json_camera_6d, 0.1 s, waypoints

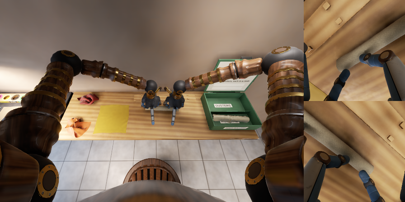R 169 52 951, 0 48 88, 99 10 -5, 39, tips 0 -29 178, 146 0 158, 0 30 179, -146 0 157. L -7 48 953, 0 47 88, 99 -10 5, 40, tips 0 30 179, 143 0 160, 0 -30 178, -145 0 159. Base. Head 0 56. Camera 873, 0 -56 -83
{"right": {"position": [0.169, 0.052, 0.951], "rotation": [0.109, -0.870, 0.480, 0.994, 0.098, -0.049], "gripper": 0.039, "thumb": [0.000, -0.029, 0.178], "index": [0.146, 0.000, 0.158], "middle": [0.000, 0.030, 0.179], "ring": [-0.146, 0.000, 0.157]}, "left": {"position": [-0.007, 0.048, 0.953], "rotation": [-0.109, -0.875, 0.472, 0.994, -0.097, 0.050], "gripper": 0.040, "thumb": [0.000, 0.030, 0.179], "index": [0.143, 0.000, 0.160], "middle": [0.000, -0.030, 0.178], "ring": [-0.145, 0.000, 0.159]}, "base": [0.000, 0.000, 0.000], "head": [-0.001, 0.978]}

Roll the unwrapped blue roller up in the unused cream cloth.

{"right": {"position": [0.169, 0.031, 0.966], "rotation": [0.112, -0.869, 0.482, 0.994, 0.097, -0.057], "gripper": 0.042, "thumb": [0.000, -0.032, 0.179], "index": [0.146, 0.000, 0.157], "middle": [0.000, 0.030, 0.179], "ring": [-0.146, 0.000, 0.158]}, "left": {"position": [-0.008, 0.026, 0.969], "rotation": [-0.112, -0.873, 0.475, 0.994, -0.097, 0.056], "gripper": 0.040, "thumb": [0.000, 0.031, 0.180], "index": [0.147, 0.000, 0.156], "middle": [0.000, -0.029, 0.178], "ring": [-0.147, 0.000, 0.157]}, "base": [0.000, 0.000, 0.000], "head": [0.006, 0.976]}
